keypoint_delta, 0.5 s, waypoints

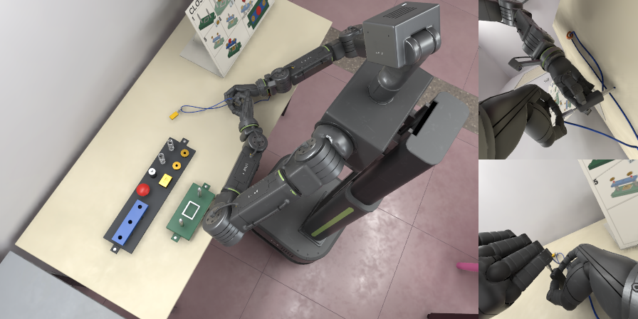R 67 1240 652, -52 29 -80, -84 -1 54, 7, tips 15 25 91, 15 51 92, 6 38 53, -9 37 47, -18 35 43. L 66 1189 659, -76 21 61, -59 18 -79, 0, tips 14 -33 91, 16 -44 92, 6 -37 57, -9 -35 51, -18 -34 46. Base. Camera 1292, 7 94 35, 100 -8 0

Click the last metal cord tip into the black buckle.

R500500500494499504505499497t501509496i501491495m500500500r500499500l501499501 L500501500501501500501501500t501494497i501506497m500500498r500500498l501500498 B500500500
